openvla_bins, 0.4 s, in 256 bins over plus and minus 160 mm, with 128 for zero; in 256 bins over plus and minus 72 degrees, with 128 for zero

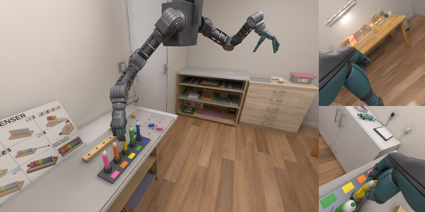R -177 154 706, 3 90 43, 1 43 -90, 13, tips 14 31 124, 23 60 125, 7 57 124, -10 40 61. L 723 -380 986, 1 90 43, -81 -24 53, 96, tips 15 12 123, 21 -106 124, 4 -106 125, -13 -107 122. Base. Camera 570, -1 -90 -43

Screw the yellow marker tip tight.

127 128 128 129 186 156 0 128 128 128 128 128 128 128 128 128 128 129 125 128 128 128 128 128 128 255 128 128 128 128 128 128 128 128 128 128 128 128 128 128 128
